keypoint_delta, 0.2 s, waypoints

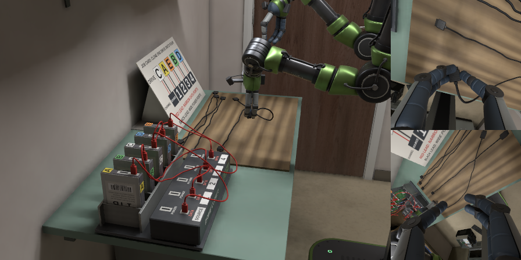R 268 369 1575, -29 94 -21, 71 35 60, 32, tips 0 -25 146, 12 24 147, -12 24 147. L 175 562 1335, -3 100 3, 1 -3 100, 11, tips 0 15 145, 12 -7 146, -12 -18 147. Base. Camera 690, -1 43 90, 100 2 0

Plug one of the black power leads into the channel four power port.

R485501418487495501493501507t500500500i500499500m500500500 L489447484515481559529491585t500493497i500500500m500513495 B500500500
